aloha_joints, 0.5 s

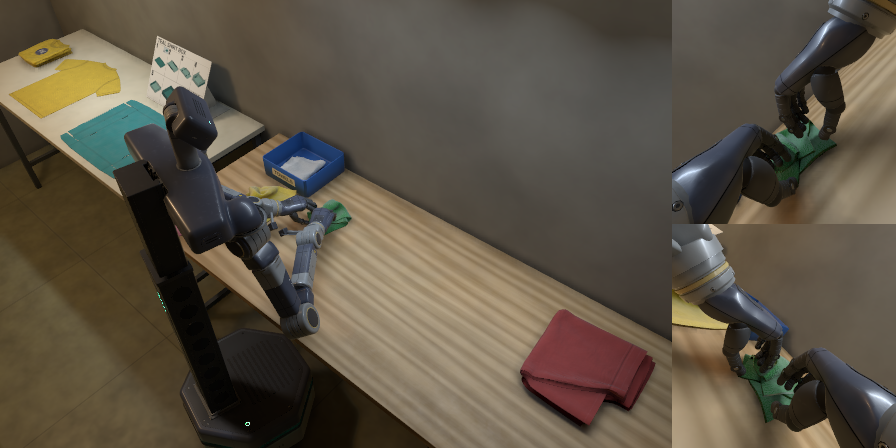R joints 65 31 -114 105 11 -26 18, 437 33 842, 35 35 -87, 61 62 49, 23, tips 15 28 124, 21 66 125, 4 66 126, -13 66 122, -27 68 110. L joints 86 39 -142 114 -44 -49 81, 427 101 826, 50 -9 -86, -85 15 -50, 23, tips 15 -28 124, 21 -65 126, 4 -66 125, -12 -67 122, -28 -68 109. Torso joints 574. Base. Camera -253 -1320 2305, 35 63 -69, 84 -53 -6
[1.495, 0.685, -2.471, 1.986, -0.760, -0.864, 1.413, 0.24, 0.015, -0.028, 0.124, 0.021, -0.065, 0.126, 0.004, -0.066, 0.125, -0.012, -0.067, 0.122, -0.028, -0.068, 0.109, 1.141, 0.537, -1.986, 1.839, 0.201, -0.454, 0.306, 0.24, 0.015, 0.028, 0.124, 0.021, 0.066, 0.125, 0.004, 0.066, 0.126, -0.013, 0.066, 0.122, -0.027, 0.068, 0.110, 0.574, 0.000, 0.000, 0.000]

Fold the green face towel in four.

[1.495, 0.684, -2.471, 1.983, -0.760, -0.863, 1.414, 0.28, 0.015, -0.023, 0.125, 0.021, -0.065, 0.125, 0.004, -0.066, 0.125, -0.012, -0.067, 0.122, -0.028, -0.068, 0.109, 1.152, 0.524, -2.008, 1.795, 0.189, -0.407, 0.303, 0.24, 0.015, 0.027, 0.125, 0.021, 0.066, 0.125, 0.004, 0.066, 0.126, -0.013, 0.066, 0.121, -0.027, 0.069, 0.110, 0.574, 0.000, 0.000, 0.000]
